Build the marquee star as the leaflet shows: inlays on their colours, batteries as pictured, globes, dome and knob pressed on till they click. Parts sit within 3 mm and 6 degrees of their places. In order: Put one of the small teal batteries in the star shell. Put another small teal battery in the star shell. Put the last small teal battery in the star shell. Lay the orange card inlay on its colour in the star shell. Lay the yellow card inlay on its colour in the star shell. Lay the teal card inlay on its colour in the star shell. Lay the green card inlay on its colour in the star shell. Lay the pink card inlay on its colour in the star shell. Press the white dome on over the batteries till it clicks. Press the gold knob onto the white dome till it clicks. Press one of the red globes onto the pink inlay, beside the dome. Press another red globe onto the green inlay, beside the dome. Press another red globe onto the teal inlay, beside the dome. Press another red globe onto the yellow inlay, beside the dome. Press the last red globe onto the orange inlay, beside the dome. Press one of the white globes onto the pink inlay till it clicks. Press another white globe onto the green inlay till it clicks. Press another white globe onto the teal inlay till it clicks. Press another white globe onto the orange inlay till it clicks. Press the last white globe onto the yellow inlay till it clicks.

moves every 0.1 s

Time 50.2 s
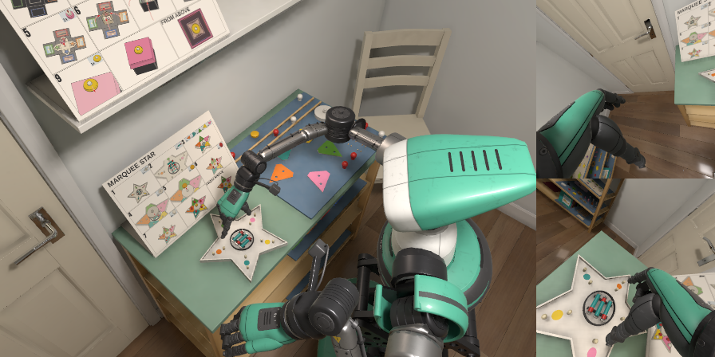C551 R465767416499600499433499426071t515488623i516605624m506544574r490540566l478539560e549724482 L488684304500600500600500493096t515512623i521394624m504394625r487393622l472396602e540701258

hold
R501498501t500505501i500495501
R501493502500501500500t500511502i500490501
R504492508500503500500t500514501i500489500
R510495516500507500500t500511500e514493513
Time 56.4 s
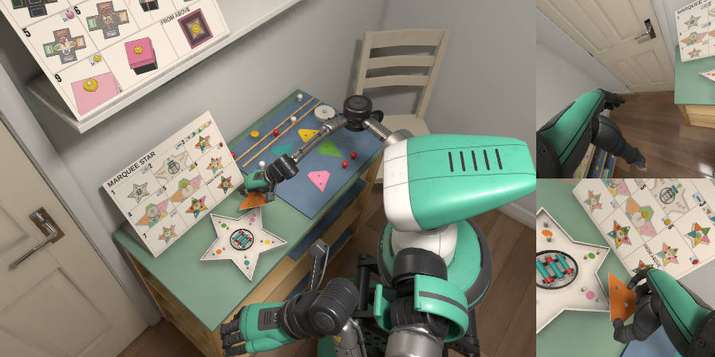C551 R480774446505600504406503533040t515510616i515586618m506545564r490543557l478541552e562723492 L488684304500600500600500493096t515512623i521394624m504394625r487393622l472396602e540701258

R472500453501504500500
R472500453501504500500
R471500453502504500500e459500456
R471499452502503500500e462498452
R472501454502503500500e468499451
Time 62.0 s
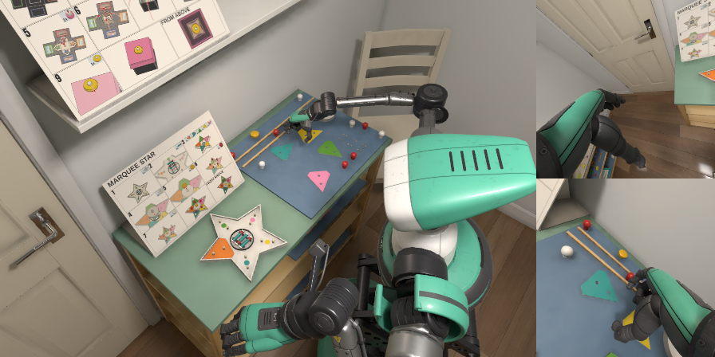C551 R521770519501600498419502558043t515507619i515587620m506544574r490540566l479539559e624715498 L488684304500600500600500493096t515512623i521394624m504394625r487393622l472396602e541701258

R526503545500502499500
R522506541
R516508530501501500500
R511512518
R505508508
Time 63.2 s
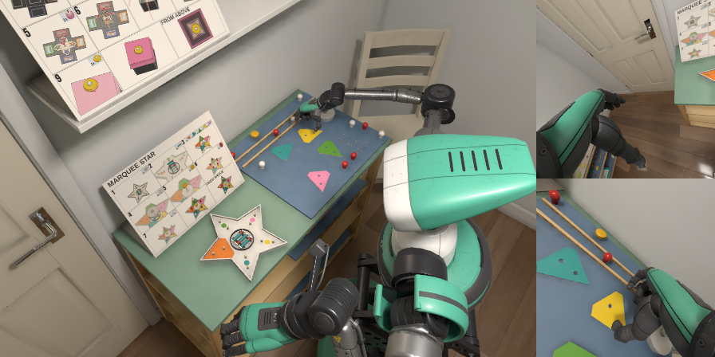C551 R530775535502600499420503560043t515507619i515587620m506544574r490540566l479539559e629714496 L488684304500600500600500493096t515512623i521394624m504394625r487393622l472396602e540701258

hold
hold
R500506500
R501513500500501500500
R501520500
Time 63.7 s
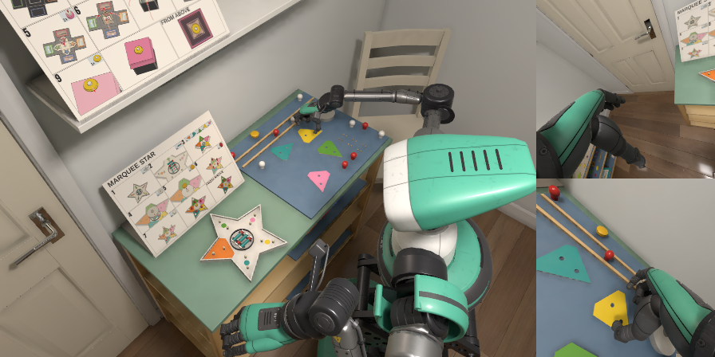C551 R530779535502600499421503561043t515507619i515587620m506544574r490540566l479539559e629714496 L488684304500600500600500493096t515512623i521394624m504394625r487393622l472396602e540701258

R500522500
R500519500
R500513501
hold
R501503500
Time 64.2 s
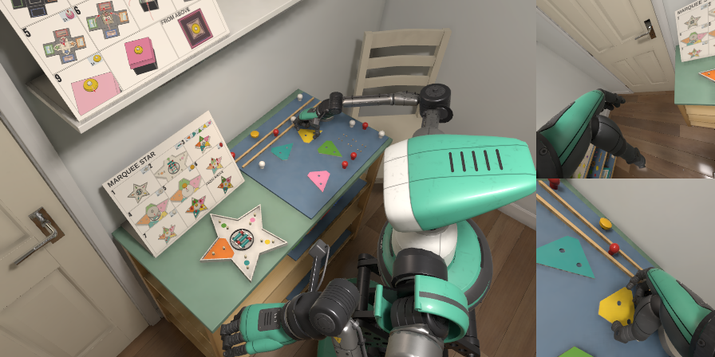C551 R530785535502600499421502561043t515507619i515587620m506544574r490540566l479539559e627714497 L488684304500600500600500493096t515512623i521394624m504394625r487393622l472396602e540701258

hold
hold
Rt500504494
Rt500505492
R501503500t500505492
Rt500502503i500495500m500500499
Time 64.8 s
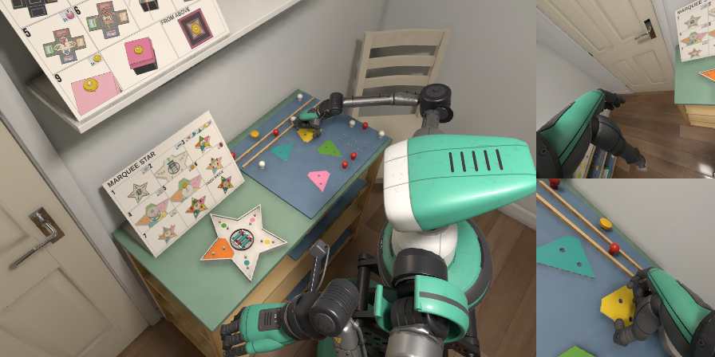C551 R530785535501600499421502561042t515510612i515589620m506544574r490540566l479539559e627714497 L488684304500600500600500493096t515512623i521394624m504394625r487393622l472396602e540701258

Rt501504505i501491500m500500497r500500497l500500498
Rl501500497
Rt500506499i501491498m500500497r500500497
Rm500500497r500500497l501501497
Rm500500497
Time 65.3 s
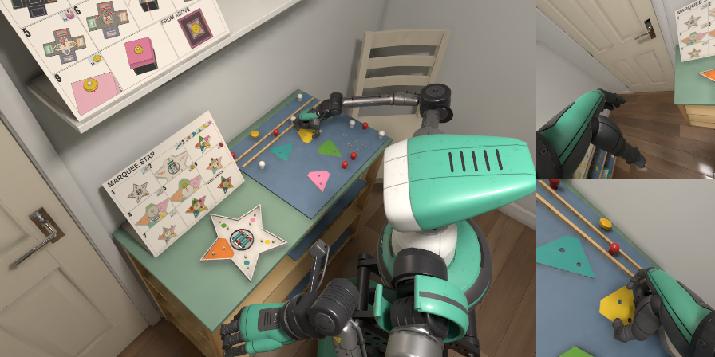C551 R530785535501600499421502561040t516510617i515586618m506544570r490540562l479539556e627714497 L488684304500600500600500493096t515512623i521394624m504394625r487393622l472396602e540701258

Rm500500497r500500497l500500498
Rm500500497r500501498l500500498
R500500500
R500497500m500500497r500501498l500501499
R500492500
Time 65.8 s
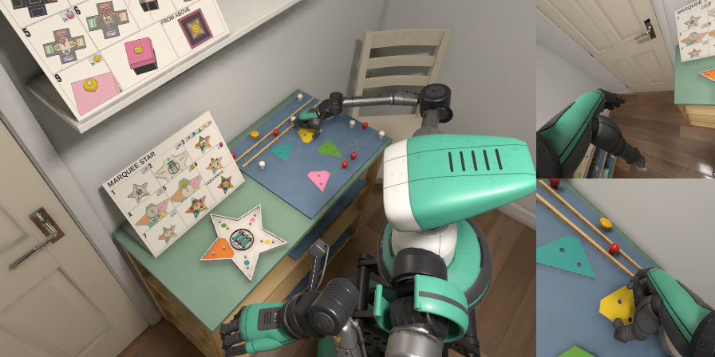C551 R530785535502600499421502561040t516511616i515586618m506544565r490541558l479540553e627714497 L488684304500600500600500493096t515512623i521394624m504394625r487393622l472396602e540701258

R500486501
R499481497m500501500r499501499l500501499
R498474492500501500500
R494476482500502500500
R490484470499503500500e501502500
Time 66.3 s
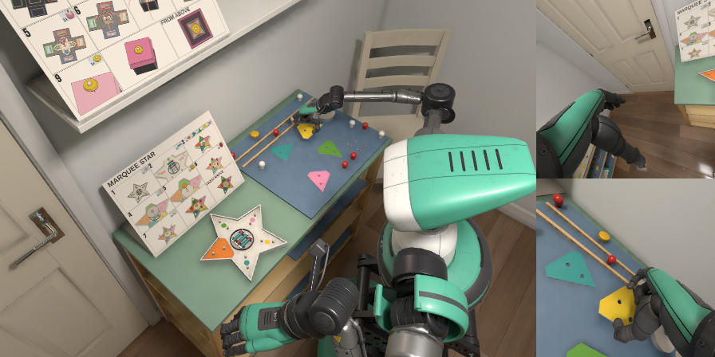C551 R528774530502600499422502563040t515511616i515586618m506545565r490542557l478541552e629713496 L488684304500600500600500493096t515512623i521394624m504394625r487393622l472396602e540701258

R486493459499504501500e496504502
R483498453499505501500e491504504
R482500449499505501500
R483501448499505500500
R482499448500505501500
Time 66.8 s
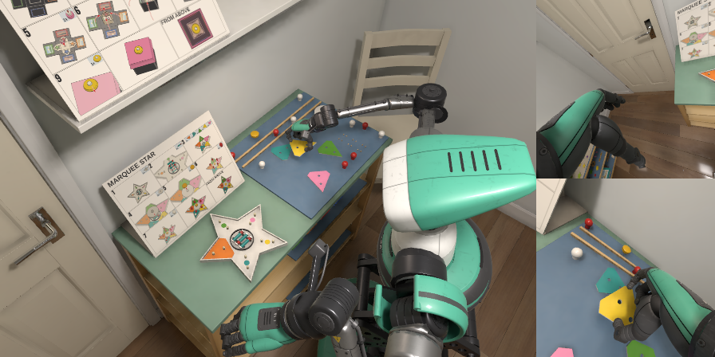C551 R520773506500600497427501569040t515511616i515586618m506545565r490542557l478541552e623715499 L488684304500600500600500493096t515512623i521394624m504394625r487393622l472396602e540701258

R482500448499505501500
R482500448499506501500
R483500449499506501500
R483500449499505501500
R482500449499505500500e449508502
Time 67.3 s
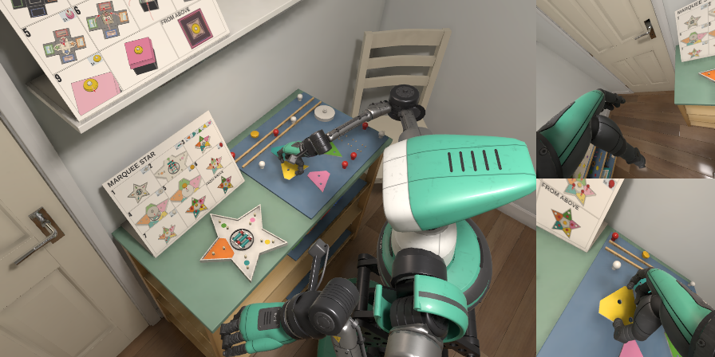C551 R509773476496600496436500577040t515511616i515586618m506545565r490542557l478541552e604719502 L488684304500600500600500493096t515512623i521394624m504394625r487393622l472396602e540701258

R482500448499505500500e443507497
R482500448499505501500e443507493
R483501448499505501500
R482500449499505501500
R482500449499505501500
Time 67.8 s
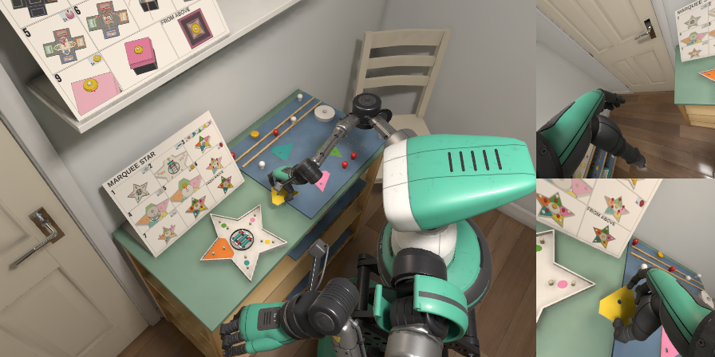C551 R499773448494600495443501582040t515510616i515586618m506545565r490542557l478541552e573724498 L487684304500600500600500493096t515512623i521394624m504394625r487393622l472396602e540701258

R482500449499505501500e445507471
R482500448499505501500e448504466
R483499448499505500500e451494463
R484502450499505500500e456484461
R485507455499505501500e462478461
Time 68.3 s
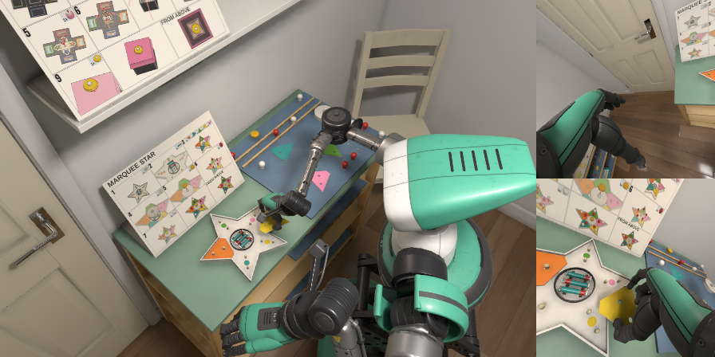C551 R490774421493600495452501588040t515510616i515586618m506545565r490542557l478541552e546723479 L487684304500600500600500493096t515512623i521394624m504394625r487393622l472396602e541701258

R488511464499504501500e472480467
R492513476e482490476
R495510487499501501500e491498487
hold
R500501500
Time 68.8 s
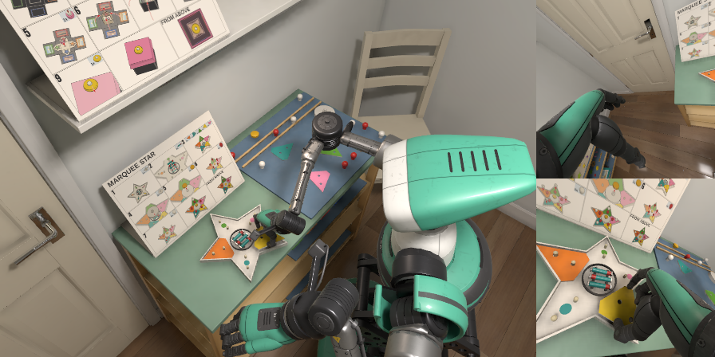C551 R486779412491599494455501589040t515510616i515586618m506545565r490542557l478541552e537718468 L487684304500600500600500493096t515512623i521394624m504394625r487393622l472396602e540701258

hold
hold
hold
R500503501500501503500
R501506501500501506500
R501508500499501505500
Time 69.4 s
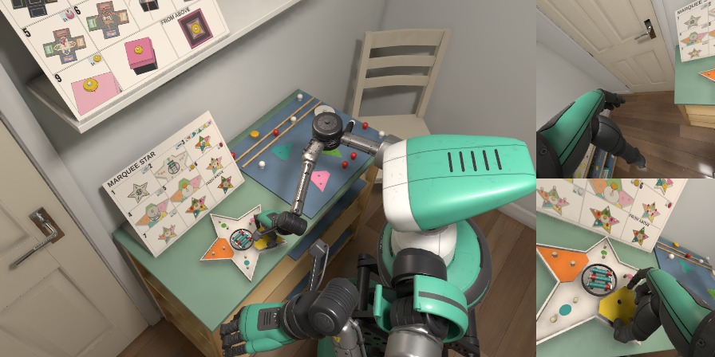C551 R486780412487599494455499590040t515510616i515586618m506545565r490542557l478541552e537719469 L487684304500600500600500493096t515512623i521394624m504394625r487393622l472396602e540701258

R501509500
R500509500
R500507500
R500503500
hold
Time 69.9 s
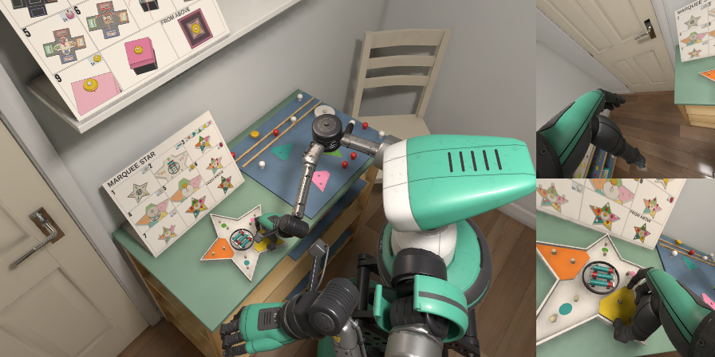C551 R486784412485599493456500590040t516511616i515587618m506545565r490542557l478541552e537721469 L488684304500600500600500493096t515512623i521394624m504394625r487393622l472396602e540701258

hold
Rt500502500i500496500
R500500500t499500500i500499500
R500499500t500499502i500501502
R500497500
R501491501501499500500
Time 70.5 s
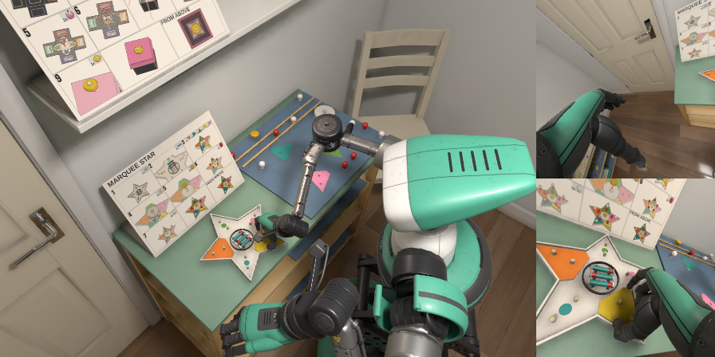C551 R486783412485599493456500590041t515511618i515588620m506545565r490542557l478541552e538721469 L487684304500600500600500493096t515512623i521394624m504394625r487393622l472396602e540701258

R501485504501496500500t500499501
R502477513500489501500t500498501m500499504r500499502l500499502
R504473523500481501500i500499500m500499506r500499504l501497503e528480535
R507479535500472502500t500498501m500500506l501498504e547482550
R508490542500464503500m500500505l501498503e565491556
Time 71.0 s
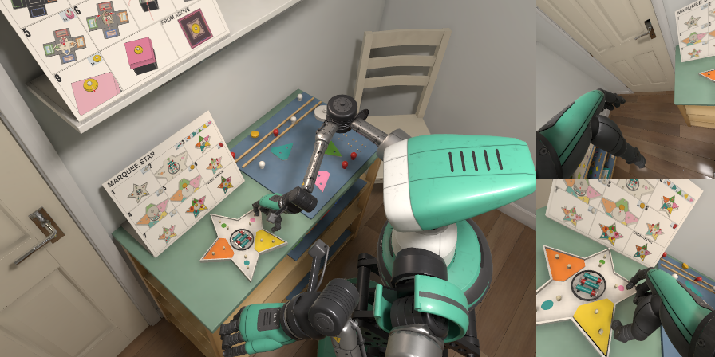C551 R488772424486598489428498570043t515508619i515587620m506544571r490541561l479539556e549713483 L487684304500600500600500493096t515512623i521394624m504394625r487393622l472396602e541701258

R509497546500460502500r500500502l500500502e577500552
R509498546500460502500m500499502r500500502l500500502e580503540
R508500544501462502500m500500501e576505529
R507499542501463503500m500500501r500500502l501500502e565505517
R506499539501466503500r500500502
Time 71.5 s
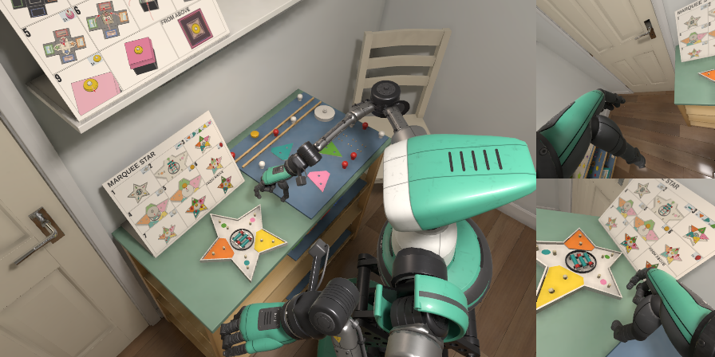C551 R493772445493599484401495512043t516507620i515587620m506544574r490541563l478539558e587714502 L488684304500600500600500493096t515512623i521394624m504394625r487393622l472396602e540701258

R506500537501470503500r500500502
R505499535501471502500
R505499535502471502500r500500501
R505500534502471502500
R505500535502470502500
